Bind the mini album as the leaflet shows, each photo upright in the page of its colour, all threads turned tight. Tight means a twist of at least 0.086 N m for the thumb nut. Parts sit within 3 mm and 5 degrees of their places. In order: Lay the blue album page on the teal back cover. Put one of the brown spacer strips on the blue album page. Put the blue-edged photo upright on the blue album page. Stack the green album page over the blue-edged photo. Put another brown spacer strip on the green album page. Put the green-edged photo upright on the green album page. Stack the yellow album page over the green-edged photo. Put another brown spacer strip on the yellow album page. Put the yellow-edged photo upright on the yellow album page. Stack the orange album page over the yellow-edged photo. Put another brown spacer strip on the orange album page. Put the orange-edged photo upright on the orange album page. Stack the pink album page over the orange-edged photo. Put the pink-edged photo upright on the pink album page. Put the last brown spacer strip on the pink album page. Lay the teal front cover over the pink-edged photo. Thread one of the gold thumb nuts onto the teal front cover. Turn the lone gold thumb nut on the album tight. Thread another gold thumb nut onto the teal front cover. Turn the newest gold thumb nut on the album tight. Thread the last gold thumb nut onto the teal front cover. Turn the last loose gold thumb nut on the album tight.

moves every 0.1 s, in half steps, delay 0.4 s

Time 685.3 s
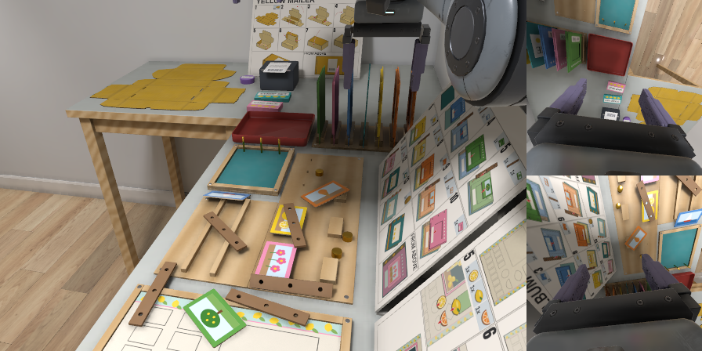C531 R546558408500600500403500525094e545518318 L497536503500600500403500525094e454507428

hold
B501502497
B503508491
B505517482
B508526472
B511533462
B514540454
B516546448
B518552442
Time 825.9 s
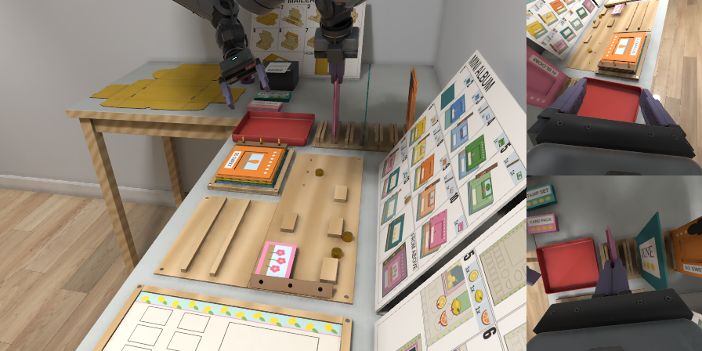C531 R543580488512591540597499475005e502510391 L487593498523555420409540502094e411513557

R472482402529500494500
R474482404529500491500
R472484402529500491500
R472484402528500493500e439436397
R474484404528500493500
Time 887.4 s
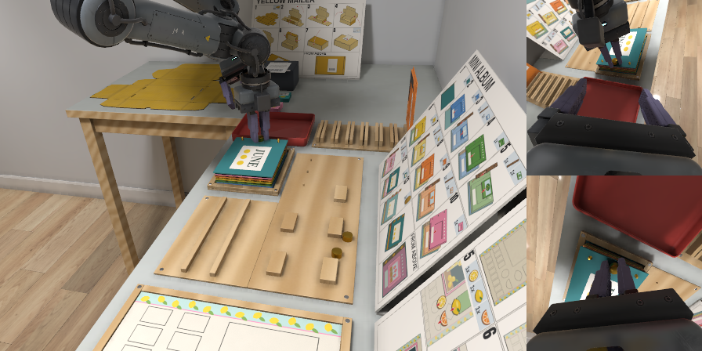C531 R494608469501600500594499535016e436522413 L488593498523555420409540502094e410513557

hold
hold
hold
R499500499500498500512
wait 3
R501500501500490500500
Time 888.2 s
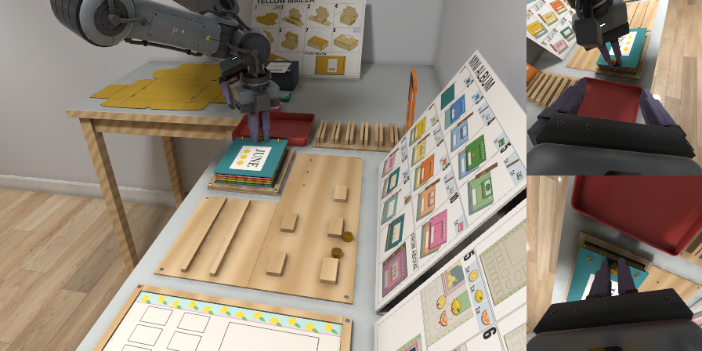C531 R494608469501600500594499534016e436522413 L488593498523555420409540502094e410513557

R500500500500448500500
R497500500500404500500
R497500497500386500500
R499500499500382500500
R500500497500382500500
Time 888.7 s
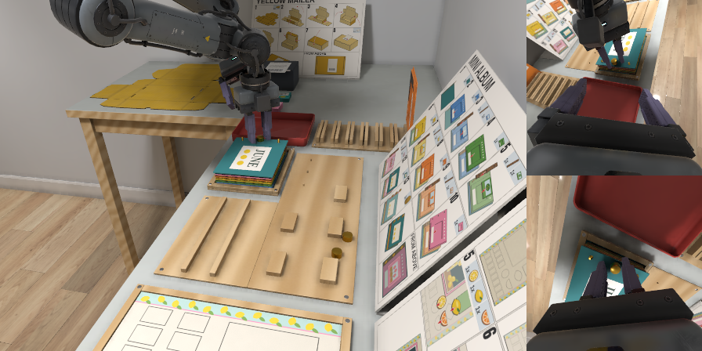C531 R493609468500600500581500558028e437523410 L487593498523555420409540502094e410513557

R501500499500382500500
R500498500499384501500
R500498500499384501500
R500500500501384501500
R500500500501384501500
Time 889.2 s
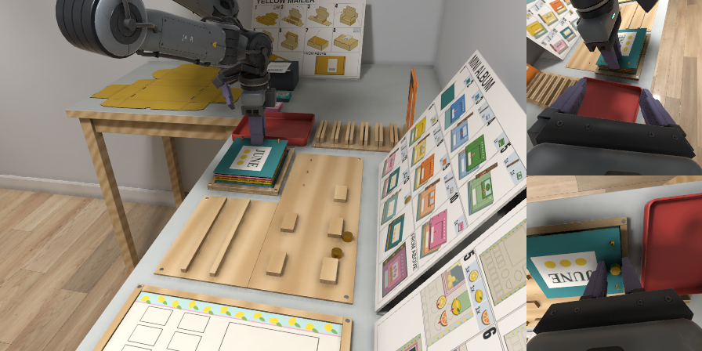C531 R493609468501600500482500598028e446525397 L487593498523555420409540502094e410513557

R500500500500384500500
R500500500500384500500
R500500500499384501500
R500500500499382501500
R501500501499384501500e562492500
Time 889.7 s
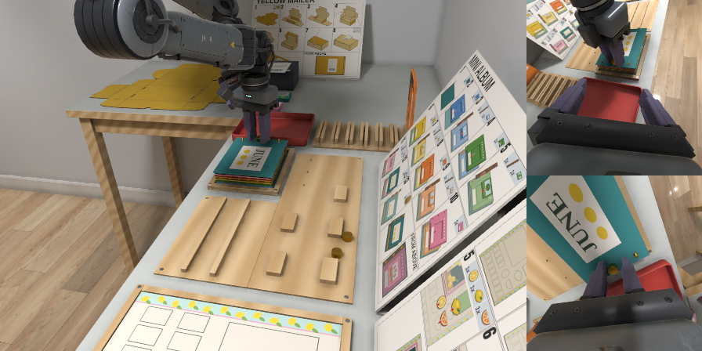C531 R493608468501600500407501538028e455525391 L487593498523555420409540502094e410513557

R500500503500384503500
R500500500500384503500
R499500499500384500500
R500500500500384500500
R500500500499384501500
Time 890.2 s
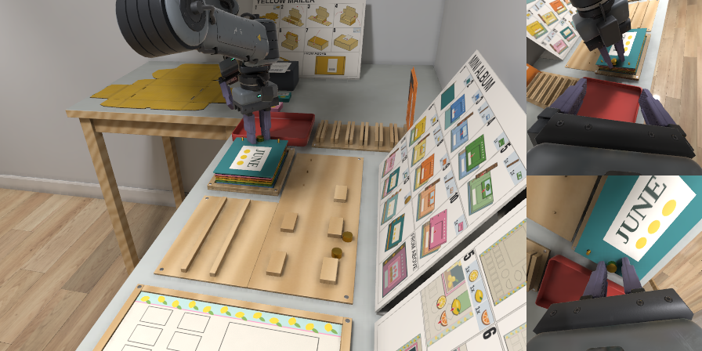C531 R493608468501600500426500433028e471523390 L488593498523555420409540502094e410512557

R500500500499384501500
R500500500499384501500
R500500500500384500500
R500500500500384500500e551472519
R499500501499384501500
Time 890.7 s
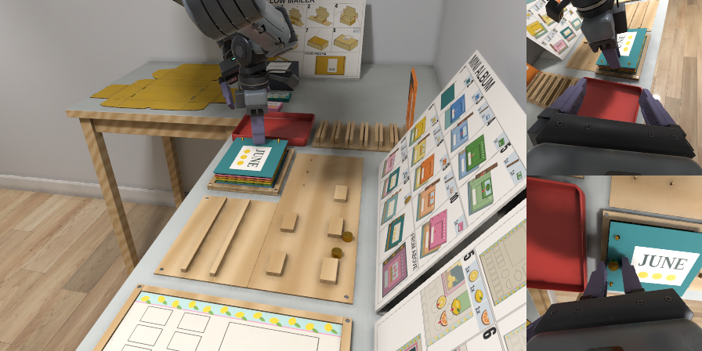C531 R493608468501600500538500408028e491516393 L487593498523555420409540502094e411513557

R499500501499384501500
R501498501500382500500
R500498500499382501500
R499500501499384501500e536470529
R500500503501384501500
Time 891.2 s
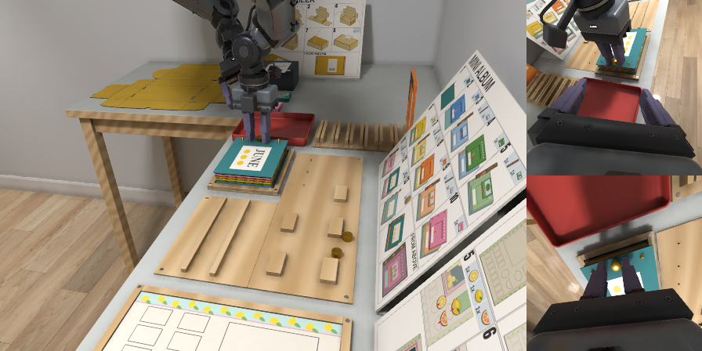C531 R493608468501600500598499483028e506508399 L487593498523555420409540502094e410513557

R500500500499382501500
R500498500499388501500
R499500501500428500500
R501500499500474500500
hold
